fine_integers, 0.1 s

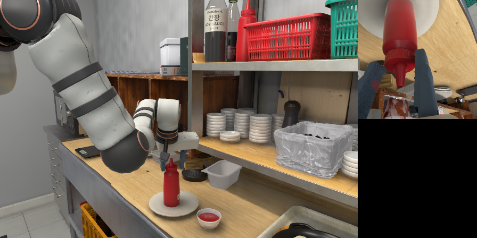R 385 -310 148, 31 13 -94, -39 92 -1, 52. Camera -379 -445 464, 97 11 -20, 11 -99 0
38540,-31027,14788,-5616,27470,888,5243

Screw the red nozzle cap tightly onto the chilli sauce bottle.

38078,-32165,14750,-9996,26244,1620,5242
